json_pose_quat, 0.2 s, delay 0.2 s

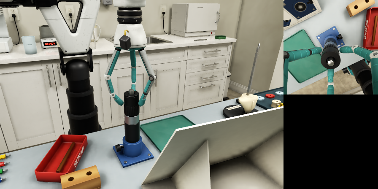R 434 88 188, 0 0 -100, -85 -52 0, 49, tips 0 -31 200, 27 15 199, -27 15 200. Base. Camera 927 -98 432, -84 37 -40, 40 91 0
{"arm": {"position": [0.434, 0.088, 0.188], "rotation": [0.000, -0.873, 0.488, 0.001], "gripper": 0.049, "thumb": [0.000, -0.031, 0.200], "index": [0.027, 0.015, 0.199], "middle": [-0.027, 0.015, 0.200]}, "base": [0.000, 0.000, 0.000]}

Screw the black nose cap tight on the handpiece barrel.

{"arm": {"rotation": [0.003, -0.957, 0.289, -0.002], "middle": [-0.027, 0.016, 0.200]}}
